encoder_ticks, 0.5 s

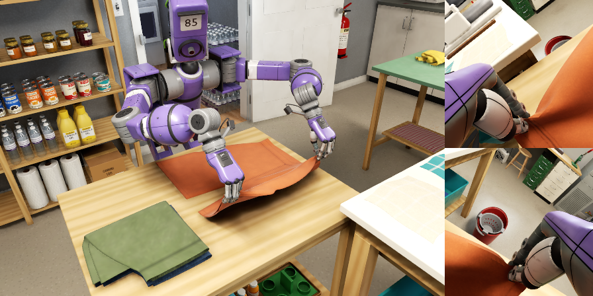R joints 124 34 -74 69 64 -75 34, 710 -194 972, -1 0 -100, 100 0 -1, 0, tips 15 37 125, 21 50 125, 3 48 126, -12 47 122. L joints 122 53 -86 98 62 -68 50, 624 226 903, 0 0 -100, -100 0 0, 0, tips 14 -39 124, 22 -51 126, 6 -51 125, -12 -47 122. Torso joints 319. Base. Camera 1363 -601 1590, -74 43 -51, 53 85 -5
3459,2430,1206,2828,2773,1198,2440,0,15,37,125,21,50,125,3,48,126,-12,47,122,3438,2649,1074,3162,2756,1276,2615,0,14,-39,124,22,-51,126,6,-51,125,-12,-47,122,319,0,0,2048

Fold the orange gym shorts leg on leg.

3496,2489,1235,2964,2793,1104,2495,0,22,83,97,17,22,110,6,35,118,-12,48,122,3451,2662,1084,3189,2767,1252,2618,0,22,-82,98,17,-22,110,5,-37,118,-12,-47,122,319,0,0,2048
